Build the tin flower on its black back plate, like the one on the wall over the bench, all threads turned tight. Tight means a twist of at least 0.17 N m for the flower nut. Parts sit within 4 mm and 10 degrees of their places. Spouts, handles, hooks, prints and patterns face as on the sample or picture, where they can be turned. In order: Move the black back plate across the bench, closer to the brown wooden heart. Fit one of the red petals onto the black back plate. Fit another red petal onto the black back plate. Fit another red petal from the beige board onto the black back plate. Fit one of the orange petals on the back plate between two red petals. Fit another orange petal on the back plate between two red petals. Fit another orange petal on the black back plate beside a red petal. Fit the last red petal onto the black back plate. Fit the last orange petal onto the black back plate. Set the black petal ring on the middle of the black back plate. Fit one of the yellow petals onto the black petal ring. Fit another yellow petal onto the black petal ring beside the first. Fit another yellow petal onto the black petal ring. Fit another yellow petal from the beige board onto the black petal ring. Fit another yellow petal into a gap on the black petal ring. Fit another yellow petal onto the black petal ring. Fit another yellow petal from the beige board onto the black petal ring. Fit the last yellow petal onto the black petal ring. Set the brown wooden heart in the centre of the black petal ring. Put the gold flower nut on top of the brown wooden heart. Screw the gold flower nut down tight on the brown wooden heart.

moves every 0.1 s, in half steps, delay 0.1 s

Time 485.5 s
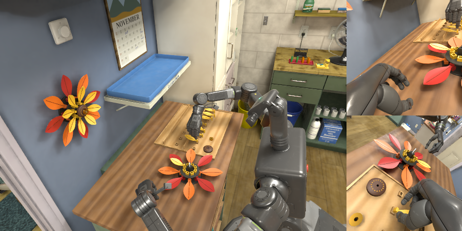C535 R521716504501600501459502409007t515531624i515563625m507544574r490540566l479539560e601670546 L465715407523593530546517413027t515474624i524432626m506433625r490460566l479461560e511699315

hold
R500498497
hold
hold
hold
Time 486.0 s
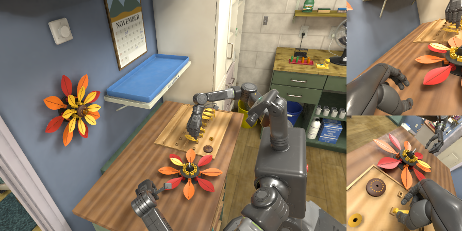C535 R520716504501600501459502409007t515531624i515563625m507544574r490540566l479539560e601670546 L465715407523593530546517413027t515474624i524432626m506433625r490460566l479461560e511699315

R503506500
R503516500503498500500
R503522500
R503522500
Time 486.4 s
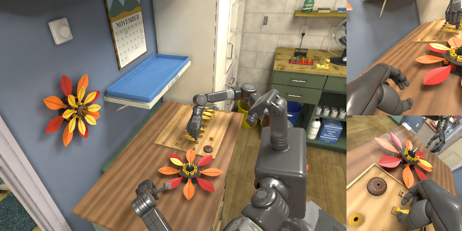C535 R521718504501600503460503408007t515531624i515563625m507544574r490540566l479539560e601671546 L465715407523593530546517413027t515474624i524432626m506433625r490460566l479461560e511699315

R503520500
R503512500
R502504499
R502500499502500499500
